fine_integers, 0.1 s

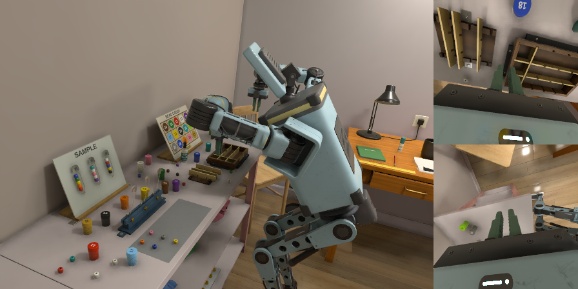R 380 -424 182, 1 -1 -100, -100 2 -1, 13. L 415 59 84, 0 0 -100, -1 -100 0, 13. Base. Camera -43 1348 677, 32 -87 -38, -92 -37 8
37965,-42388,18223,22017,-22408,118,1277,41517,5858,8418,-31410,207,44,1277,0,0,0

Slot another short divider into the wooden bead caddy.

37973,-42385,18245,22011,-22403,126,1277,42277,10506,7923,-31420,300,37,1277,-1,-1,-1
